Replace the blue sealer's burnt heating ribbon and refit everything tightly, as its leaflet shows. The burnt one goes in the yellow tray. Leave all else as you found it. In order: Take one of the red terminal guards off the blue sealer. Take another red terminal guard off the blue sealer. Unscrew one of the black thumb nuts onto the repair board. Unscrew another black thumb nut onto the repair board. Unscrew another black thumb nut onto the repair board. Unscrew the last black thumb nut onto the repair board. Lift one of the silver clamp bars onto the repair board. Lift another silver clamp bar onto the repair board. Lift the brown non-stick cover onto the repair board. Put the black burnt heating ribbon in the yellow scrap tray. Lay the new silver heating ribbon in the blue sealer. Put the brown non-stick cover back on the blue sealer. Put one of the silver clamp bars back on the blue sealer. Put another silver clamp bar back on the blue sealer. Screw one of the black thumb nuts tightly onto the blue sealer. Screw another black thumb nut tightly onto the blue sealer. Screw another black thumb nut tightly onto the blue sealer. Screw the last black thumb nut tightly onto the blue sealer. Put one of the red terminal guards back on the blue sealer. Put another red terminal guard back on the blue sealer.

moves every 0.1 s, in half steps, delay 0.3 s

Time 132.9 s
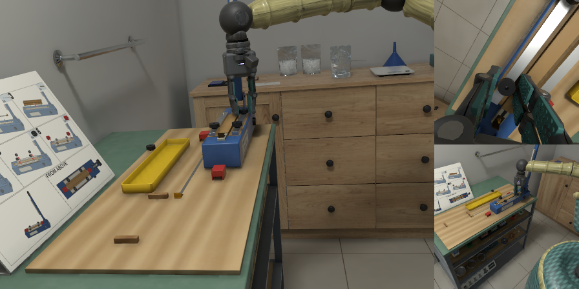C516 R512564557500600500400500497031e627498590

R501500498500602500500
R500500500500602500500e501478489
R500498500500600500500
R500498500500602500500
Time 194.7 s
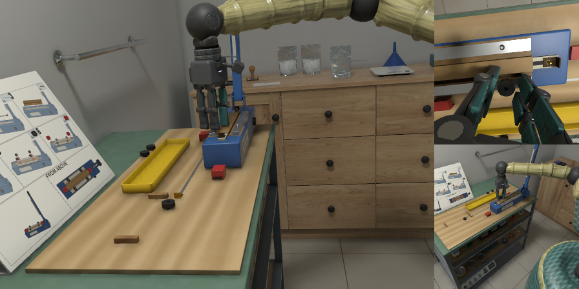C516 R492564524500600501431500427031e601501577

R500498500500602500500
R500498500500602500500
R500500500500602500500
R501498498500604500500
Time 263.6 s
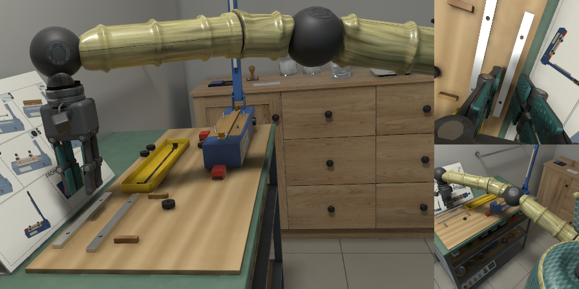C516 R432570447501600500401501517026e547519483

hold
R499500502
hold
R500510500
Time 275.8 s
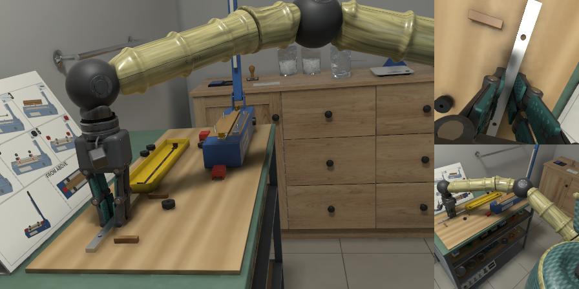C516 R446583441500600501401500517016e551510500

R501468498
R503442499
R503420504
R511414522
R522424544
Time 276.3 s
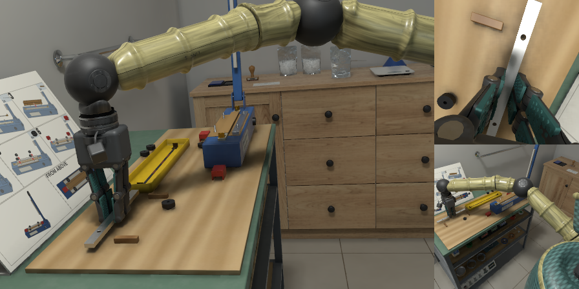C516 R447579441500600501401500517016e551508500

R534444571
R544464592e543456589
R549480602e548462596
R552490605
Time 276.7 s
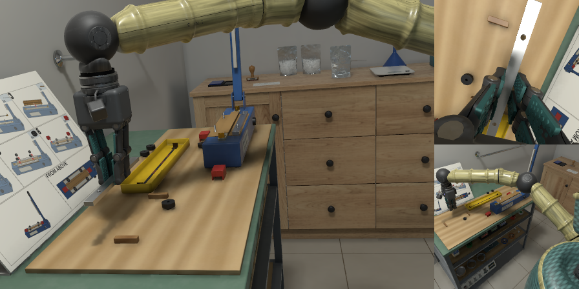C516 R449562446499600501401499517016e555500504

R552496605
R551500607
R552500605
R552500605
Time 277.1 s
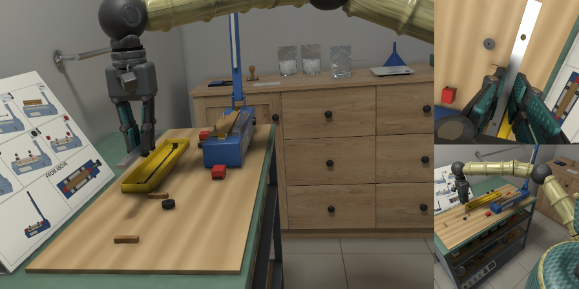C516 R459557467499600501401499517016e565491525

R551500607
R553502608
R552502605e564494571
R552500605
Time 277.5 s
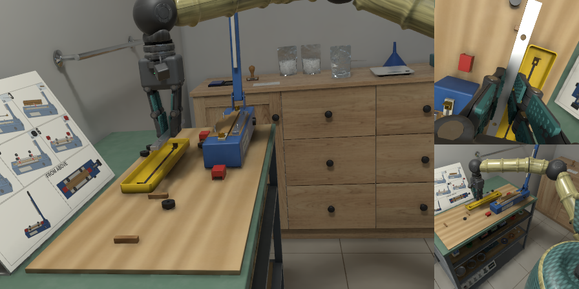C516 R470557491499600500401499517016e578489545

R552498605
R551502607
R549506599
R544508587
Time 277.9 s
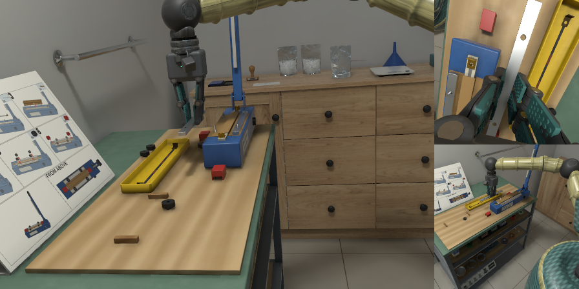C516 R483557517499600501401499517016e596488566

R531514565
R519518540
R509514516
hold
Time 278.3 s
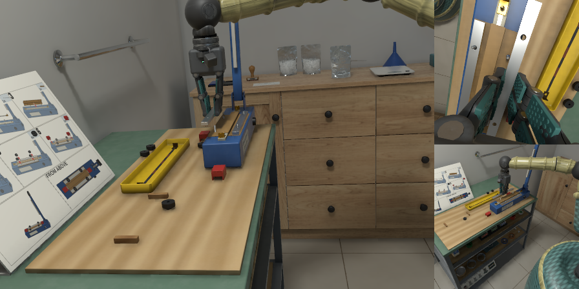C516 R493559538499600500401499517016e608491577

hold
R498498499
hold
hold
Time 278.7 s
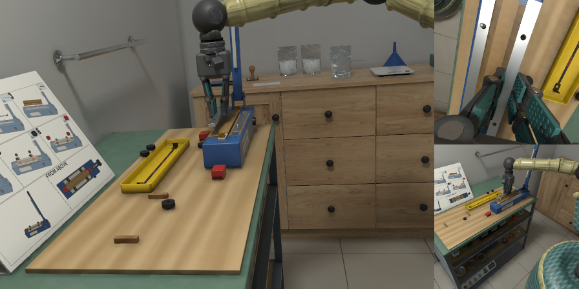C516 R495561542500600501401500517016e610492578

R500504500
R500510500498500499500
R500516500498500495500
R500516500497500489500
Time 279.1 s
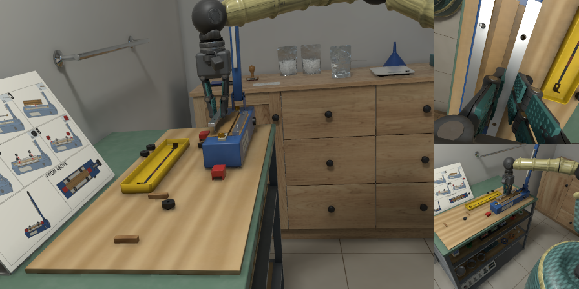C516 R495561542500600501401500517016e610492578

R498514499497500480500
R496512500498500474500
R496508498498500483500
hold
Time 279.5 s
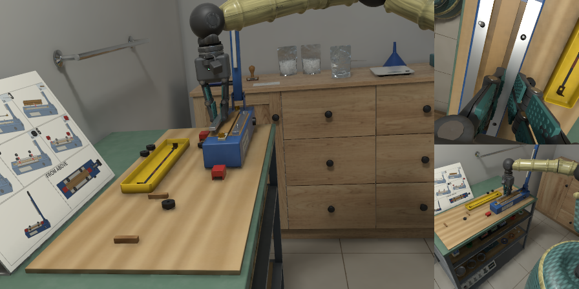C516 R495564542506600499402506517016e605494576

R500500500500500500500
hold
hold
hold
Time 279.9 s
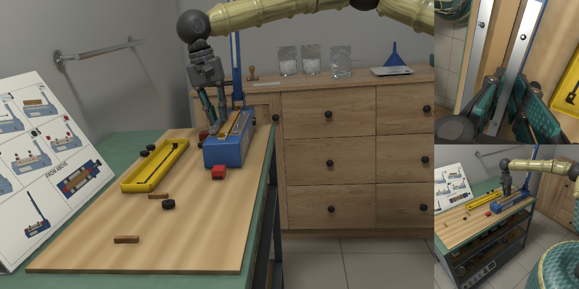C516 R495566542516599497403517517016e601495574

R500500500499500502510
R500500500500500500506
hold
hold
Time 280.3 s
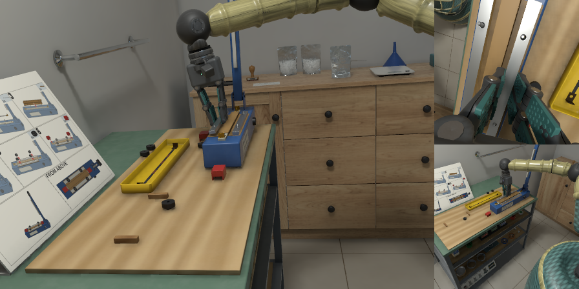C516 R495566542517599497403517517016e601496574

hold
hold
R495488484501506503500
R490476463501512503500
R482476429502518505500
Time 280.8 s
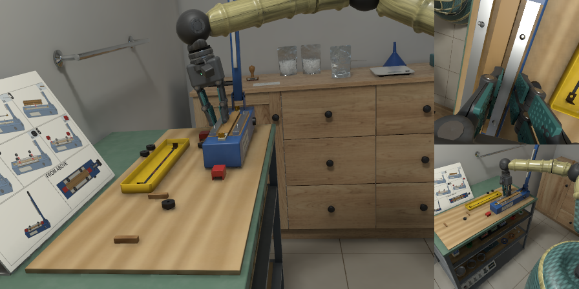C516 R495566542517599497403517517022e601496574

R473484399502522505510
R469492385502522505500
R468496383502522505500
R467498380502524505500
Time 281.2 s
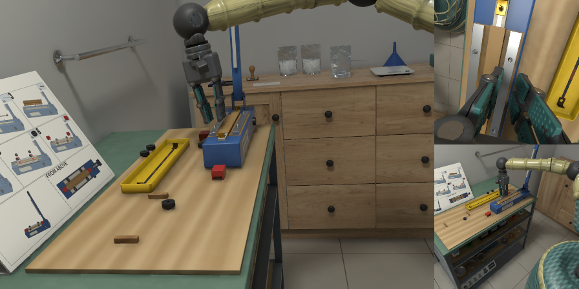C516 R491561528513599496405514529023e597491568

R466498382502524505500
R467500380502522505500
R467500380502522505500
R469502381502524505500e454480421
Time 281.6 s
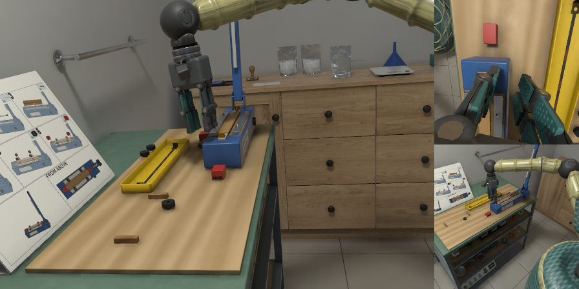C516 R484561505509600496411510544032e589488558

R467504380502524505500
R468510383503524506500
R469520390503524506500
R474532406504524505500
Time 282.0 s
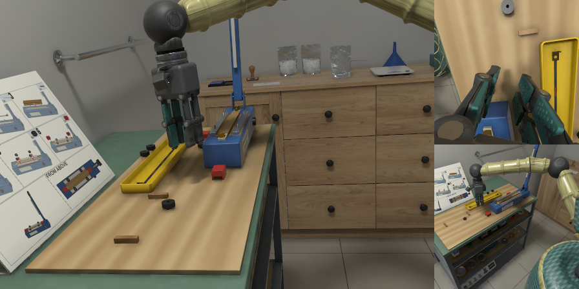C516 R477561478505600497420506559032e578484542

R481542426504522505500
R488546455503518504500
R494544478501512503500
R497528494501506503500
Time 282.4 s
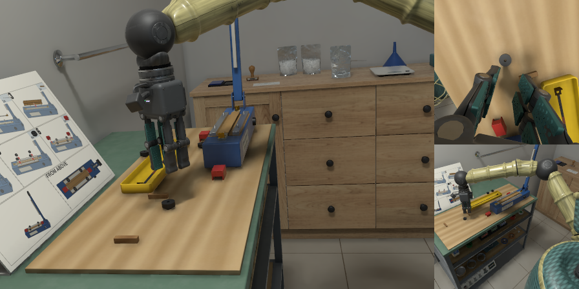C516 R470568454501600500433500574032e567484520

R500508500499502502500
R502498501
hold
R500504500
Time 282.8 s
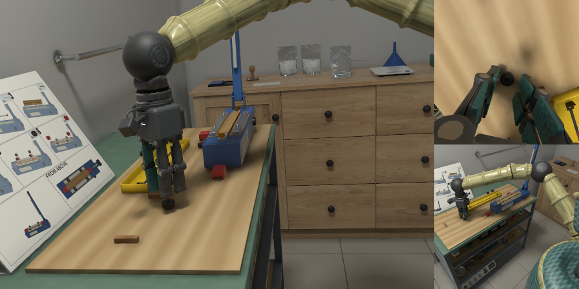C516 R469574451500600501437499578032e565486518

R498518499
R497532501
R497538501e493512496
R500532500
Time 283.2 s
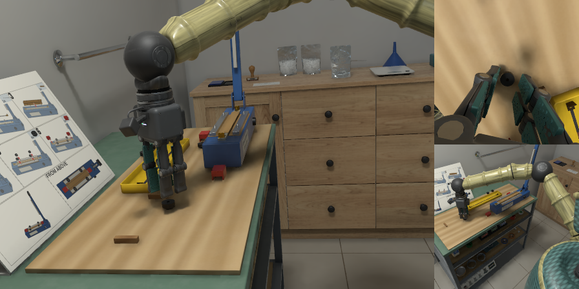C516 R469575451499600500437499578032e565486518

R501516498
hold
hold
R502500501500500500481
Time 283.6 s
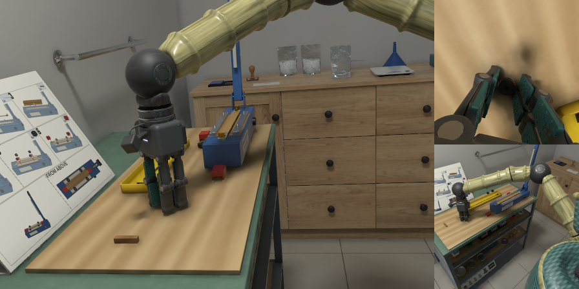C516 R469582451500600500437499578032e564489517

hold
hold
hold
hold
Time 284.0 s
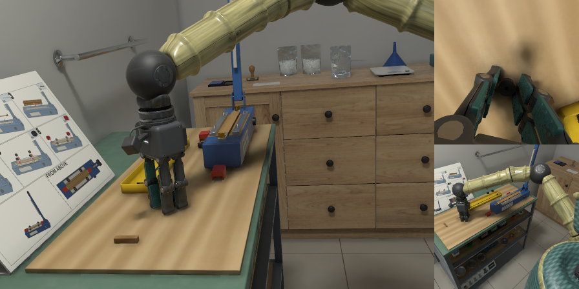C516 R469582451500600500437499578021e564489518

hold
R500484500500492500500
R500464500500482500500
R500434500500462500500
R503414504500440500500
R515414526500420500500
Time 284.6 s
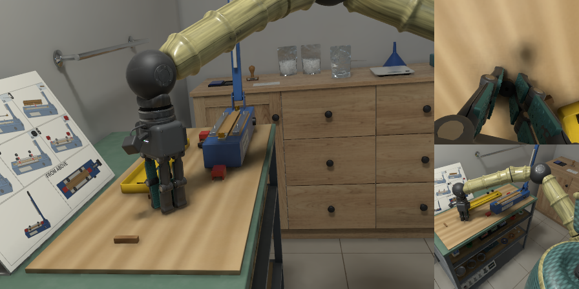C516 R469580451500600500434499575021e564489518

R530428555501408498500e535488562
R544450583501404498500
R553470599501404498500
R556486610499406497500
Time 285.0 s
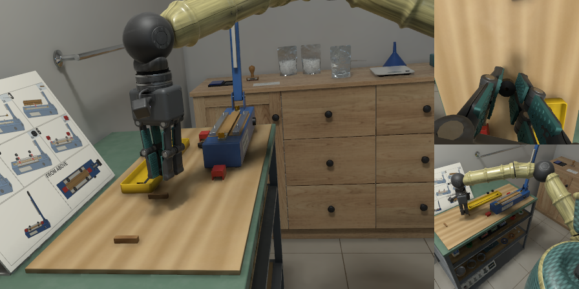C516 R471565454499600501410499543021e567486523

R558494611499412497500
R558500611501414498500
R560502612501414498500
R558500611501416498500
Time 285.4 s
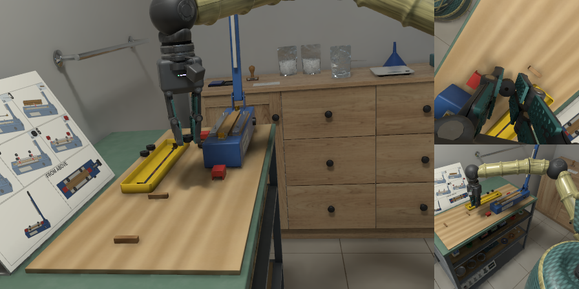C516 R481557474499600500404499471021e579488545

R558502611502416496500
R557506606502416496500
R552512597501420498500
R538520573501432498500
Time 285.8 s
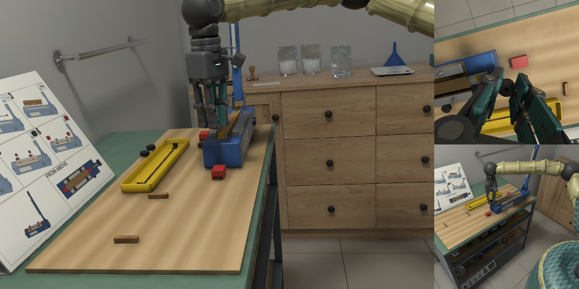C516 R495556502499600500448500414021e598496572

R524522545501450498500
R510516519501474498500
R503504504500492500500
R501500498
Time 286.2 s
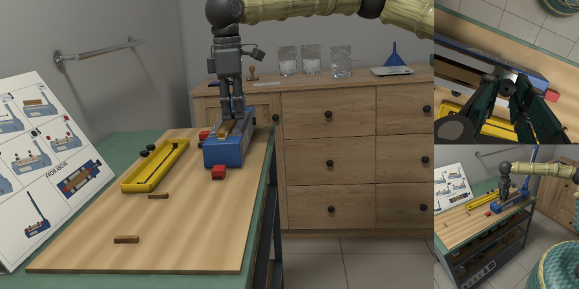C516 R505559520500600501497501400021e608502582

hold
hold
hold
R500506500
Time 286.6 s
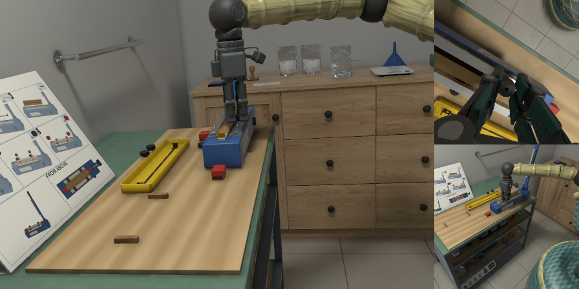C516 R506561522500600501509501400021e609504584

R500512500
R500514500
R499514497500506500500
R499510497500542500500
R500506500500582500500
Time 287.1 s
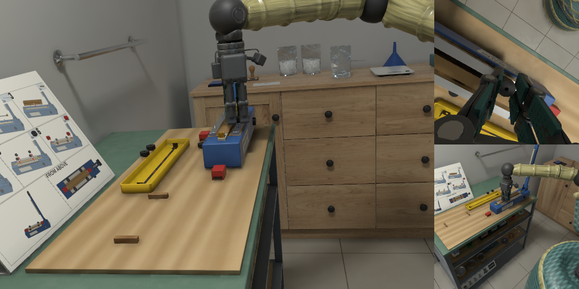C516 R506562522500600501509501400021e609505584

R500502500502598501500
R500502500500602500500
R500502500500602500500
R500502500500602500500
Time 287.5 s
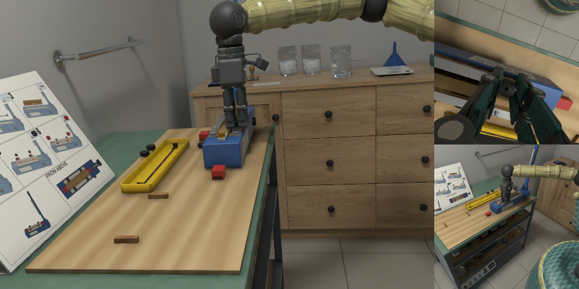C516 R506564522500600501468500405021e610502583

R500502500500602500500
R500502500500600500500
R500502500500600500500
R500502500501602498500
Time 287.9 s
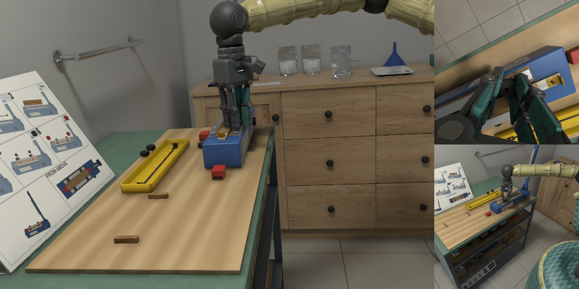C516 R506564522500600500410500456021e611496581

R500502500500602500500
R500502500500602500500
R500502500500606500500
R500502500500606500500
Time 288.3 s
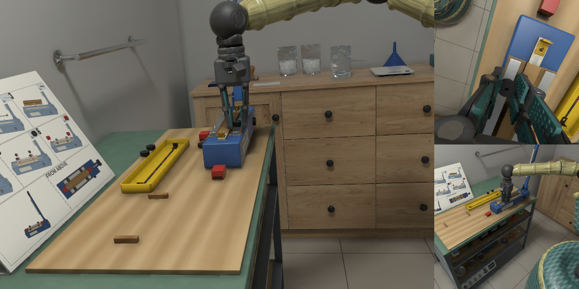C516 R506564522500600500405499531021e612489578

R500502500500606500500
R500502500500606500500
R500502500501608498500
R500502500501606498500
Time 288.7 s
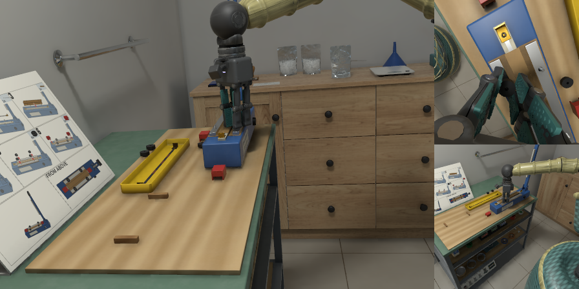C516 R506564522499600500456499590021e613481573

R500500500500606500500
R500500500500606500500
R500500500500608500500
R500500500500610500500
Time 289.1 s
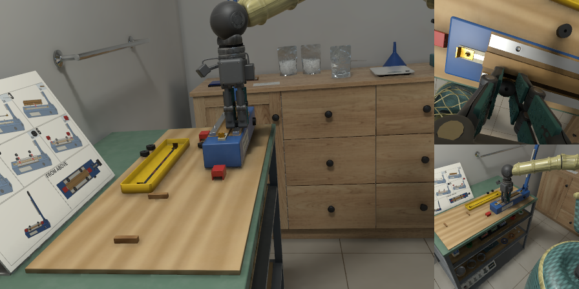C516 R506564522499600501526499597021e613475568

R500500500500612500500
R500500500500612500500
R500500500500608500500
R499500502500600500510
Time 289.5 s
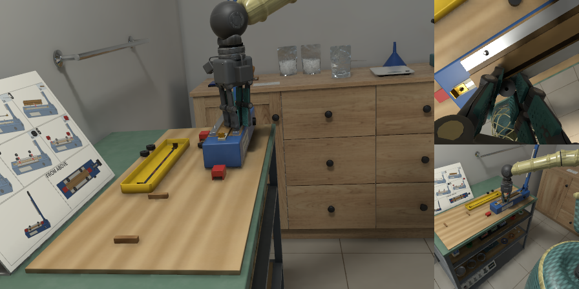C516 R506564522500600501593500536021e613463557

R499500502500568500500
hold
R500498500503472499500
R501498498503426499500
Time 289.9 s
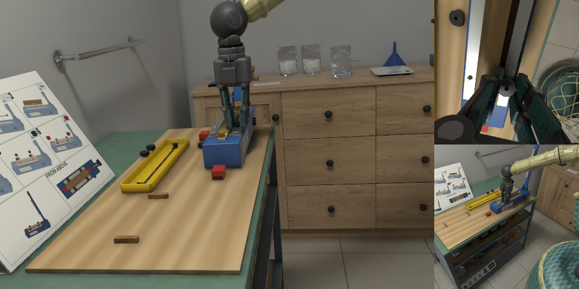C516 R506564522499600500592501461026e612455547

R500500500500400500500
R500502500498392499500
R500500500500390500500
R499500497500388500500
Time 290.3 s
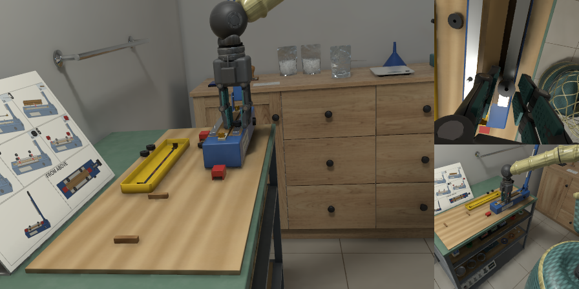C516 R506564522500600501600500491031e613460554

R501500498500390500500
R500500500500392500500
R500500500500392500500
R498500499500394500500
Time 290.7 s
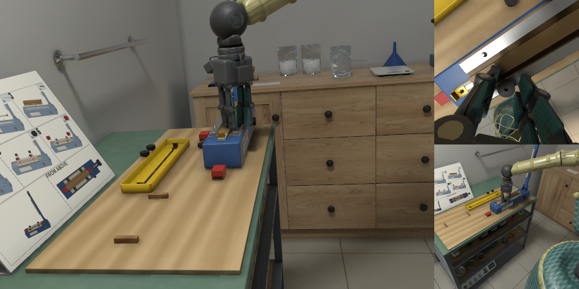C516 R506564522500600501573499569031e613471565

R498500499500394500500
R501500498498394499500
R501500498498394499500
R500500500500394500500
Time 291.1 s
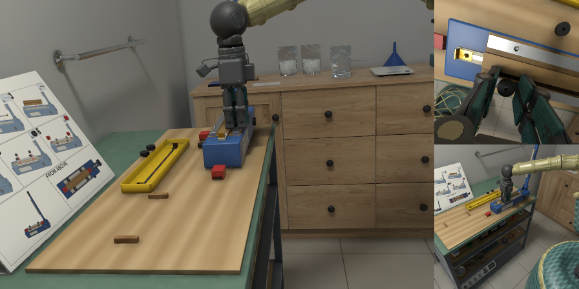C516 R506564522499600501499499600031e613480572

R500500500500396500500
R499500497500396500500
R501500498500396500500
R500500500500398500500
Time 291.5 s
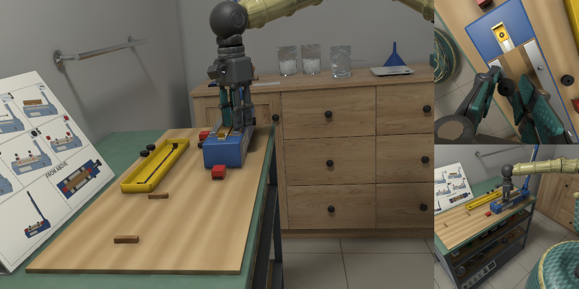C516 R506564522500600500427499568031e612488577

R500500500500400500500
R498500499500398500500
R501500498500398500500
R501500498500398500500
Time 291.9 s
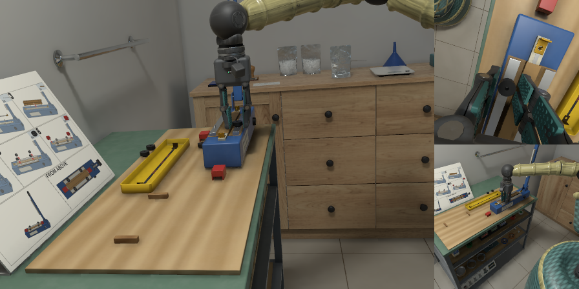C516 R506564522500600500400500496031e611495580

R500500500500398500500
R498500499500400500500
R500500500502400501500
R501498498502400501482
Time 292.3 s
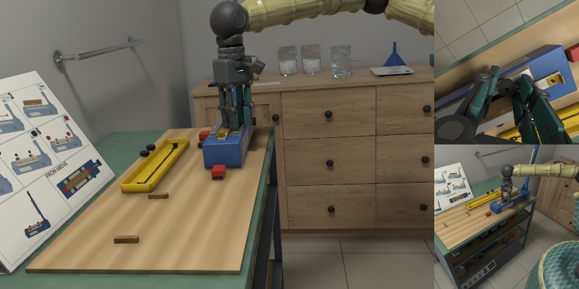C516 R506564522500600500432500427031e610501583

R501498498500424500500
R500500500501464498500
R500500500501516498500
R500500500500566500500
